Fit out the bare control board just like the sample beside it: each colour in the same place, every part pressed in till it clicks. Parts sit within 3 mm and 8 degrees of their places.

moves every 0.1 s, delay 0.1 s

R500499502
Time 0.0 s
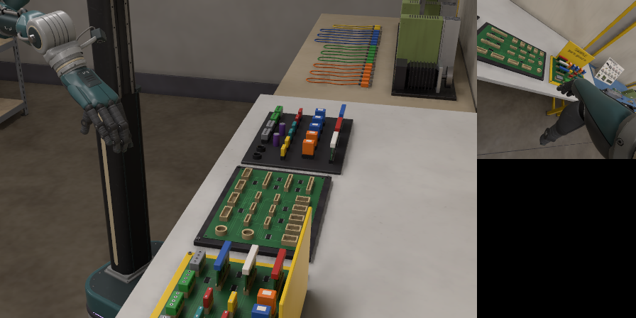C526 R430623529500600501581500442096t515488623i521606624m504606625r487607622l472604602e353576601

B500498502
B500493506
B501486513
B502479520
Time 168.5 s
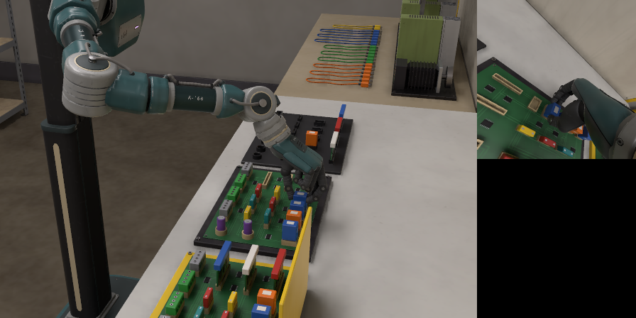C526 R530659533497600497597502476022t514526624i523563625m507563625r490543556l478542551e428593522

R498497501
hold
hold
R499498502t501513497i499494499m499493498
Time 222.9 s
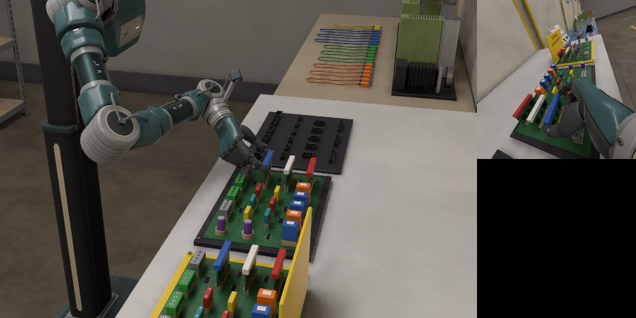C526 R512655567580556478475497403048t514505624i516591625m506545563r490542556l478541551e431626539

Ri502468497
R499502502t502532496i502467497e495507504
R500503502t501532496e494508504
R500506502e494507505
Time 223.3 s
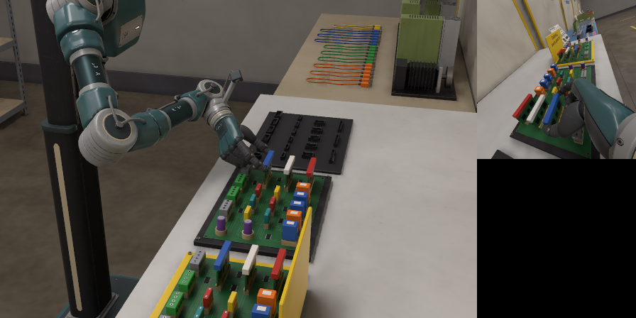C526 R512655567579556478475497403047t515506624i517590626m506545563r490542556l478541551e429629540

R500507502e494507504
R499510502e494508505
R499510502e494508505
R500509502t503529495i500467495r500501499e494507505
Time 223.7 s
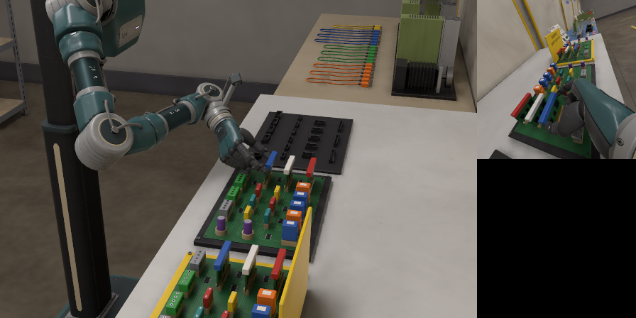C526 R512658567579557478476497403019t515523623i517571625m506545563r490542556l478541551e427632542

R500503501t502522493i501480492
Rt501518494i501485494
R499499502t501513496
Rt501513495i502488495
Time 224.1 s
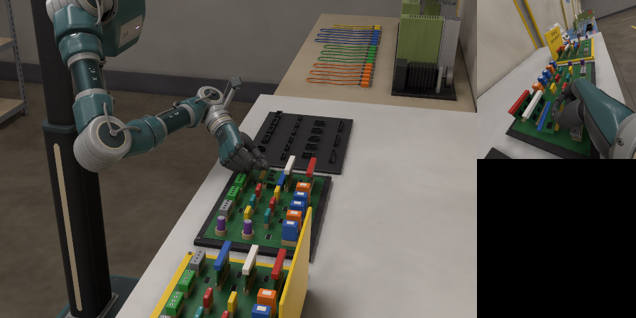C526 R512660567579557478475497403000t516543619i517553621m507545563r490543556l478542551e425634543

R499499501t499488505i498509505m500499512r500497510l500498509
R499500501t499492505i499508505
Rt499495504i499505503
Rt500502501i500497500
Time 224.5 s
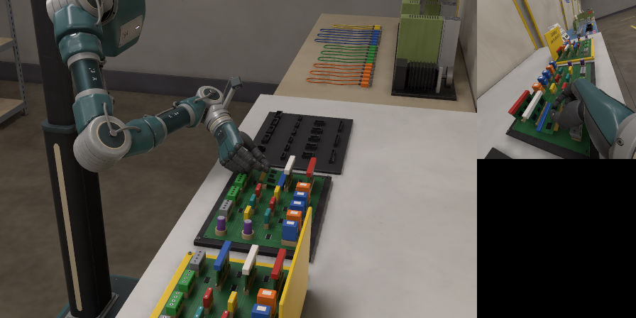C526 R512659567579557478475497403001t515536624i516561626m507543573r490540564l478539558e425634543

Rt500505500i500494500r500500501
Rt500505500
Rt500497500i500502500
R500497500t500488500i499509500
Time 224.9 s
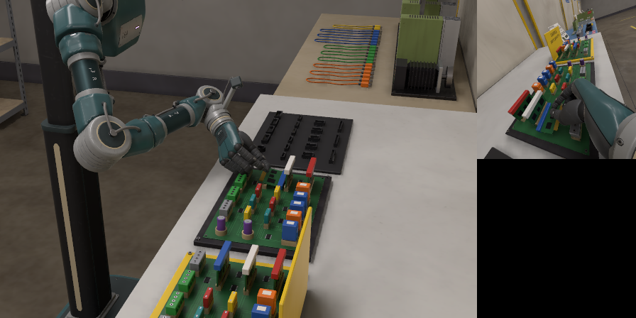C526 R512659567579557478475497403000t515541624i516556626m507544575r490540566l479539559e425634543

R500494500t500483500i499515500l501499501e497502501
R500492501t500481500i499517500e496504503
R499492502t500481500i500518500e496504503
R500494502500500502500t500481500i500518500e498504503
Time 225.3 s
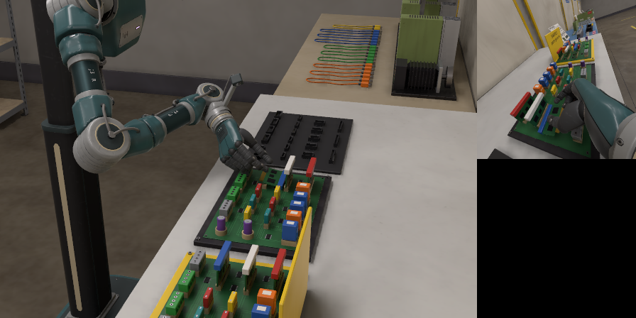C526 R512657567579557478475497403021t515522624i515572626m507544575r490540566l479539560e425634544

R502496501501500504500t500481500i500518500l500501500e499504504
R504498501502500507500t500482500i500517500e501505506
R505498501503500511500e504507510
R507498500504500514500e508508512
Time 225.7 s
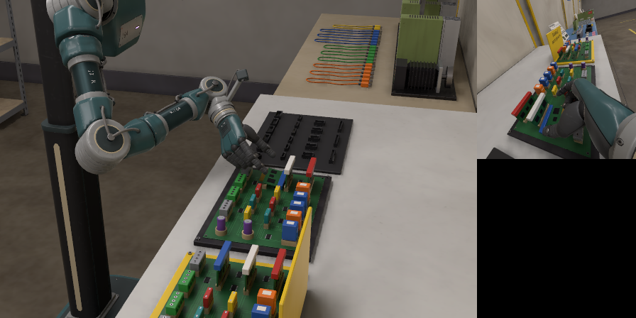C526 R513656567574564479476497403056t515499625i515595626m507544575r490540566l479539560e425636546

R508498499504500515500
R509497500505500516500
R510496501505500516500e515514526
R510496501504500516500e507536560
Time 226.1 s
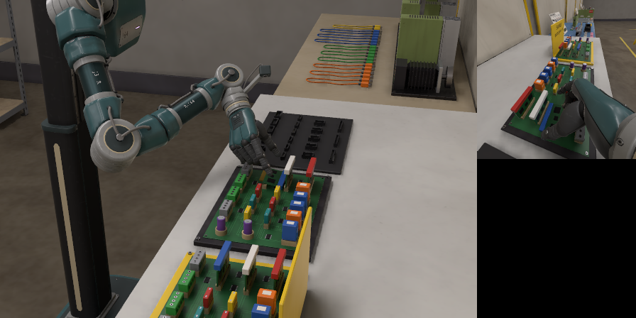C526 R516655566557580485476498403061t515495625i515598626m507544575r490540566l479539560e430638550

R507499500504501516500e508538576
R506500499504501516500e515523572
R507501498504501516500e521510562
R507502499503501514500e523501549
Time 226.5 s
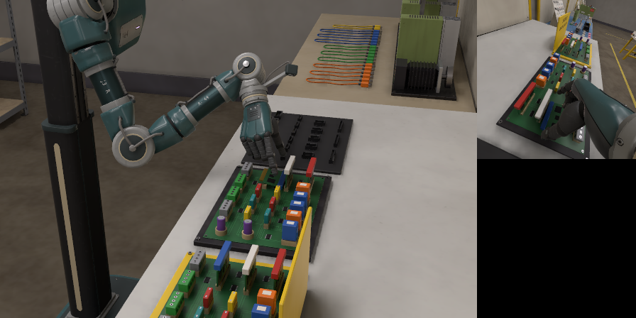C526 R519655567539592491476500403061t515495625i515598626m507544575r490540566l479539560e436651578

R506503500503501512500e521496535
R504506500502501509500e514496520
R502507500500500505500
R500505501
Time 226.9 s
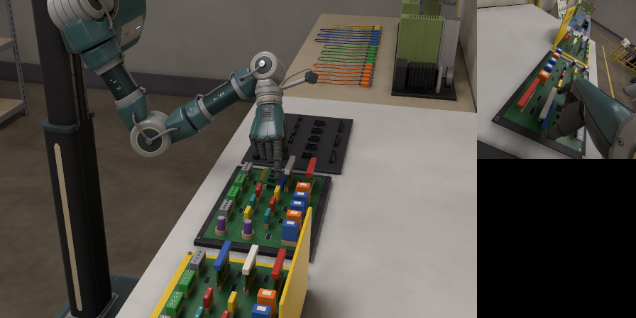C526 R522658566520598496476501403061t515495625i515598626m507544575r490540566l479539560e444650593

hold
hold
hold
R501504502500500500500
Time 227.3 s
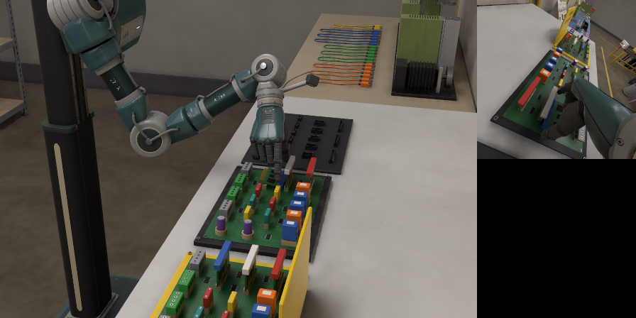C526 R522659566520598496476500403061t515495625i515598626m507544575r490540566l479539560e444650594

R501508503501500501500
R500511503
R500510502
R499508501
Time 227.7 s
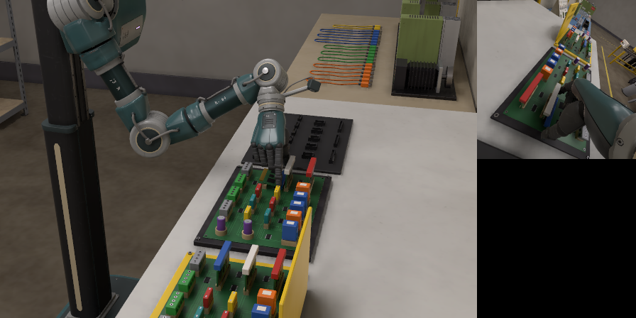C526 R522663567518598496476501403061t515495625i515598626m507544575r490540566l479539560e444651595

R499505501
R499503501
R500502501
hold
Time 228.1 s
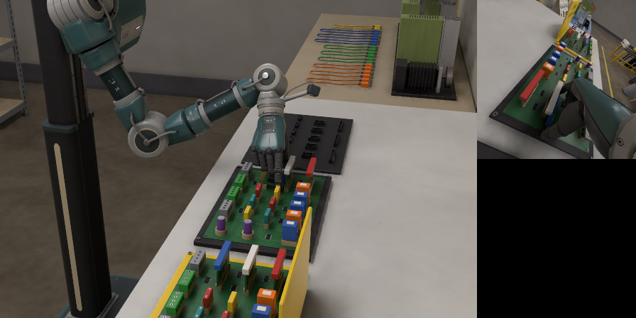C526 R522665567519598496476501403061t515495625i515598626m507544575r490540566l479539560e442651595

hold
R499499501
hold
Rt500502500i500498500
Rt500504500i500496500
Rt500504500
Rt500504500i500497500
Rt500504500i500497500
Rt500504500
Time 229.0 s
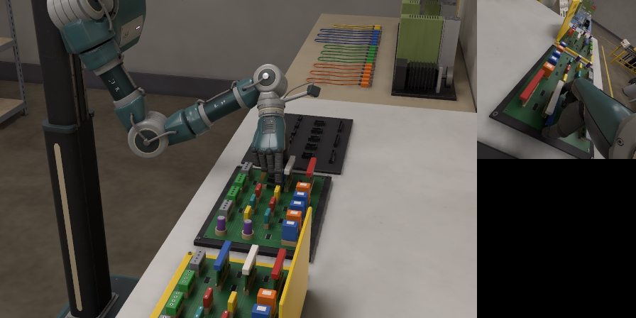C526 R522665567519598496476501403054t515500625i515594626m507544575r490540566l479539560e442651595

Rt500504500i500497500
Rt500499500i500501500
Rt500504500i500496500m500500499l500500499
Rt500510500i500490500m500500497r500500497l500500497
Rt500515500i500486500
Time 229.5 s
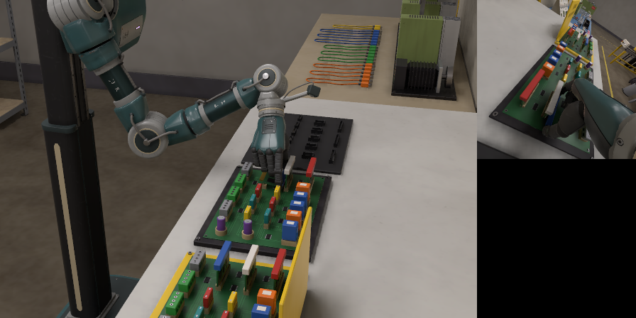C526 R522665567519598496476501403049t515503625i515591626m507544574r490540566l479539559e442651595

Rm500500497r500500497
Rt501516500i501485500m500500497r500500497l501500498
Rm500500497r500500497l501501498
Rm500500497r500500497l501501498
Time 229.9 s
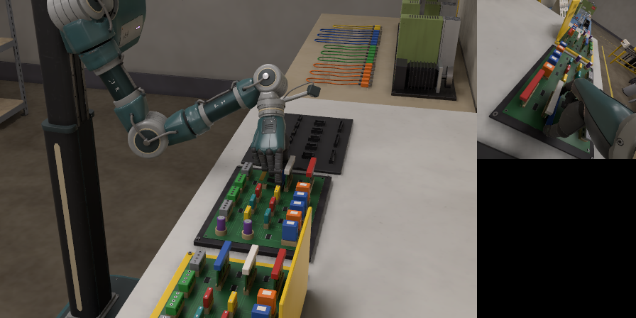C526 R522665567519598496476501403048t515504625i515590625m507544570r490540562l479540556e442651595

R499498501m500500497r500500497l500500498
R499496501
R498494501m500500497r500501497l500500498
R497492502
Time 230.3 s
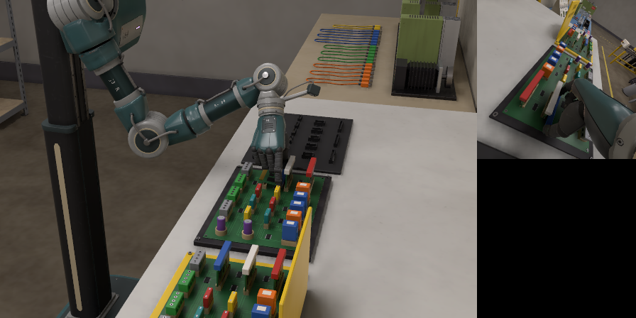C526 R522664567519598496476501403048t515504625i515590625m507544567r491540559l479540554e443651595

R496488502t500515499m500500497l500501498
R495484503
R496483502m500501498r499501499e505497507
R498483501e507496514
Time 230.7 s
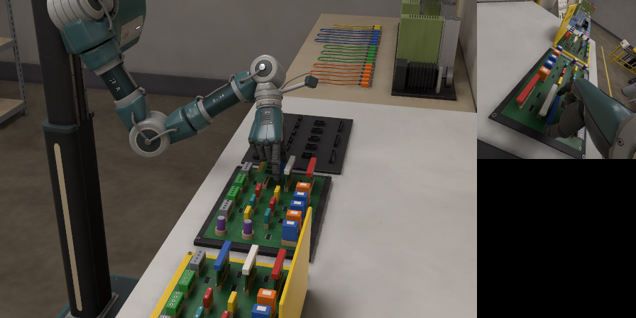C526 R520659567519598496476501403048t515504624i515590625m507544564r491541557l479541552e443651595

R501475501499499500500e513494519
R503468502500497499500t500515500r500502499l500501499e517491518
R508472502501492499500e514492504
R512480501501488498500e509494487
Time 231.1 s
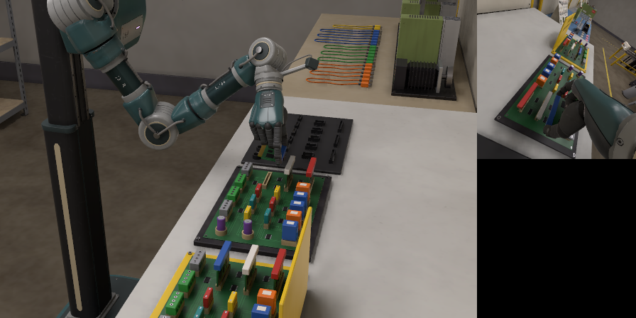C526 R521650567519598497478502402048t515504624i515590625m507545563r490542556l478541551e448648602

R516489500501485497500e504497478
R518496501501483497500e500498477
R518499501502482497500e499499483
R519499502502481497500e500499489
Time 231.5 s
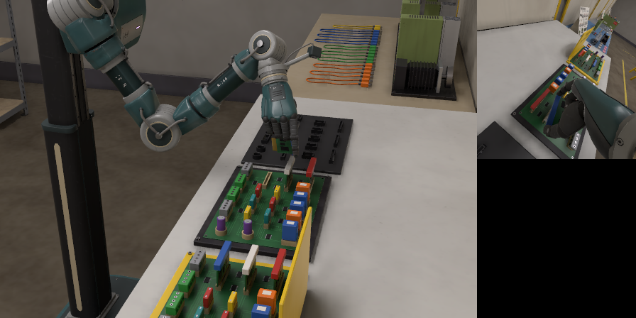C526 R528644567523597503499504400048t515504624i515590625m507545563r490543556l478542551e450646595

R519499502502482496500e500499491
R519499501502482496500e500498489
R519500500502482497500e500497482
R519500501502482497500e500495476
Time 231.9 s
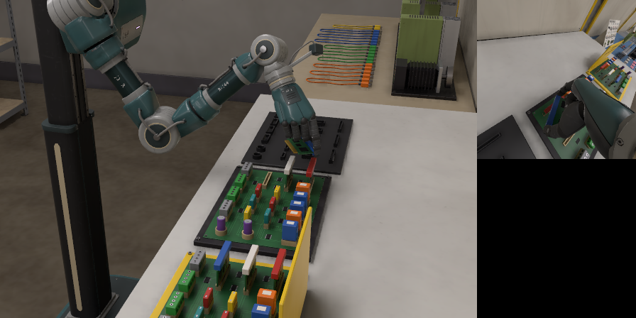C526 R538644568525596514530506405048t515504624i515590625m507545563r490543556l478542551e450646590

R519499501502482496500e499494473
R519499501502482496500e499492472
R519499501502482497500e500490472
R519499501502482496500e501489473
